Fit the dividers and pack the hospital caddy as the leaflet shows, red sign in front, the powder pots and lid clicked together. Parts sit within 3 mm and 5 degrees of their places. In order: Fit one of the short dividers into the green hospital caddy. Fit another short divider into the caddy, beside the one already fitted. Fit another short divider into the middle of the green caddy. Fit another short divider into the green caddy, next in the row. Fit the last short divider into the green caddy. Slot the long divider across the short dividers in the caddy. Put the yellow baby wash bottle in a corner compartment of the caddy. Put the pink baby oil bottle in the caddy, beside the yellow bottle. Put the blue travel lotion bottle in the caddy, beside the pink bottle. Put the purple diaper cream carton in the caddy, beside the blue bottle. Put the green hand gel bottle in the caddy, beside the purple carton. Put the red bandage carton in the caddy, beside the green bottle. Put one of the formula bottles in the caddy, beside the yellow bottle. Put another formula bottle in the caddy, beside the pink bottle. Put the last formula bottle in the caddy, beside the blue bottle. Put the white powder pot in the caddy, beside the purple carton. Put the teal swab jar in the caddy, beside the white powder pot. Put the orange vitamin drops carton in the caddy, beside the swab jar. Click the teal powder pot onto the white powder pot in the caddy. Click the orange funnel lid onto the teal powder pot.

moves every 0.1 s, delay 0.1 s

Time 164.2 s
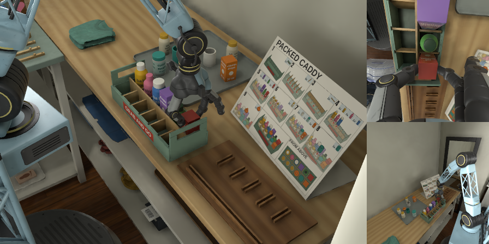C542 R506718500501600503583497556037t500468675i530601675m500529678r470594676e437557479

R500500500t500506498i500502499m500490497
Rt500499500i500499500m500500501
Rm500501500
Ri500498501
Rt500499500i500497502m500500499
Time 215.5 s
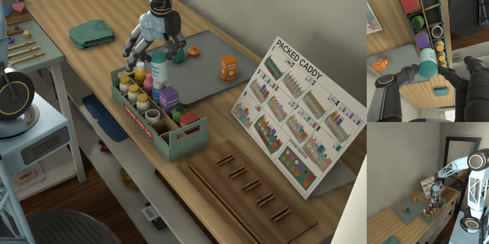C542 R483682529492597524403498475041t500467675i530595676m500531677r470595676e399546483

R500500495500503500500
R500499496500503500500
R501500496500503500500
R500500495500503500500e497500501
R500501495500503500500e497500504
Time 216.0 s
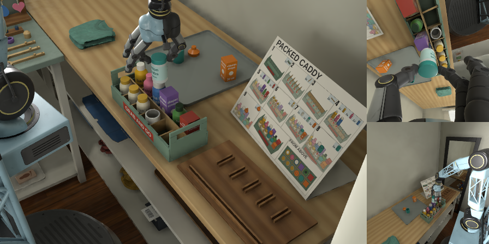C542 R483682527493597525402498481041t500467675i530595676m500531677r470595676e398546482

R500500496500503500500e496500505
R500500495500503500500e496500505
R500500495500503500500e496500505
R500500495500503500500e495500505
R500500495500504500500e496500506
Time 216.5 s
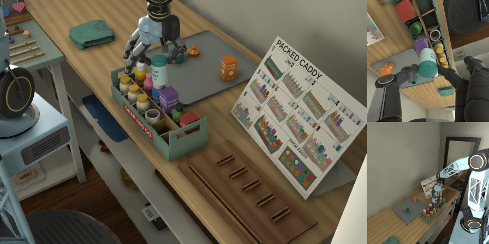C542 R483682524495597525401498486041t500467675i530595676m500531677r470595676e396545484

R500501493500505500500e495501508
R500501492499505500500e495501510
R501501492499505500500e494501511
R501500492500506500500e495501509
R501501492500506500500e495501508
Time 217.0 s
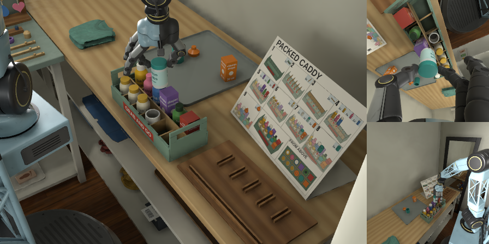C542 R483682521497597525400498494041t500467675i530595676m500531677r470595676e394546488

R500501492500505500500e496501507
R500501492500505500500e496501507
R500501492500505500500e496500507
R500501492500506500500e496501507
R501501492500506500500e496501508
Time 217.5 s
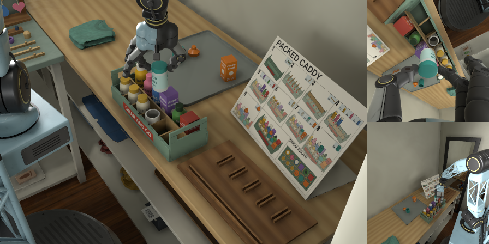C542 R483682517499597526400498503041t500467675i530595676m500531677r470595676e392546491

R501501492499505500500e496501508
R500501492499505500500e497501509
R500501492500505500500e497501509
R500503491500506500500e497502511
R500512487500508500500e502505519
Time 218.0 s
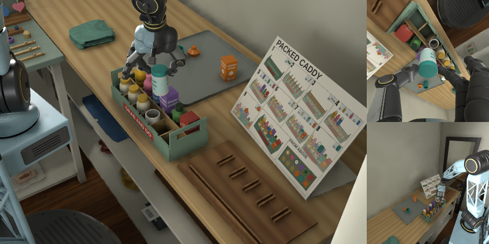C542 R484683513502597525401498513041t500467675i530595676m500531677r470595676e390546495

R500521485500511500500e509508530
R501527483500512500500e514510537
R501530483499511500500e519514541
R501533485499509500500e523518545
R500531490499506500500e524520544
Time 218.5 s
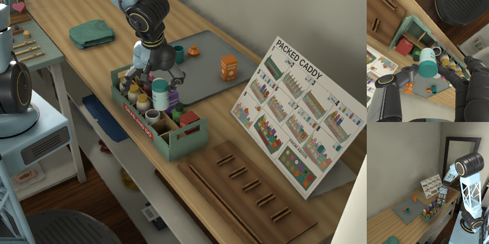C542 R484693506506597525404498530041t500467675i530595676m500531677r470595676e395551510

R500523495500504499500e519516534
R500513497e511510521
R500506499e505505509
Re502502502
hold
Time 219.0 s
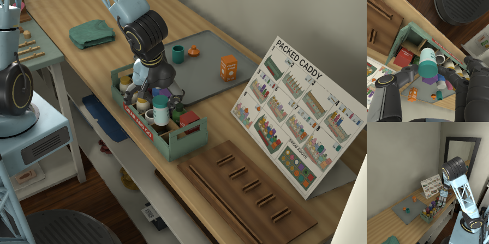C542 R484704503508597524407498536041t500467675i530595676m500531677r470595676e404557524

hold
hold
R500504500500500501500
R501509500
R501516501
R501522500
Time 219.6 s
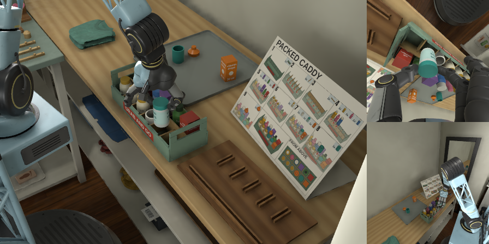C542 R485707503507597525407498536041t500467675i530595676m500531677r470595676e406558525

R500526500501500500500
R500527500
R500522499
R499516499
R500511500
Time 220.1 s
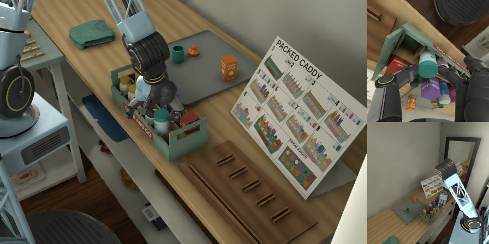C542 R485719503507596525407497536041t500467675i530595676m500531677r470595676e417564530

R500508500
hold
R499502500t500519494m500471490
Rt500506499m500490498
Rt500499500m500500501
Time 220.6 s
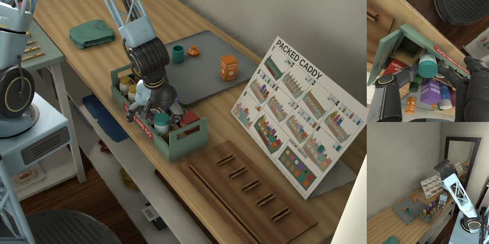C542 R484722503507596526407497536041t500467675i530595676m500531678r470595676e421566531

Rm500501500
Rt500499500
Rm500500499
Rt500497500m500502499
Rt500494500i500510495m500505500r500510495
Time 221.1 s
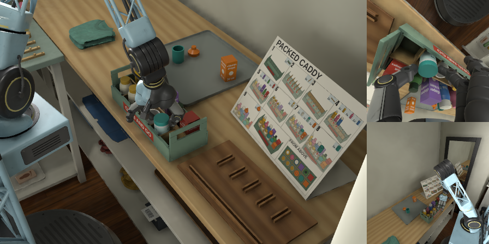C542 R485722503507596526407497536046t500464676i530595676m500534678r470595676e421566531

Rt500493500i500517491m500506500r500517491
Rt500496500i500517491m500504500r500519489
Ri500516489r500516489
Ri500514489r500512491
Ri500511491r500510492
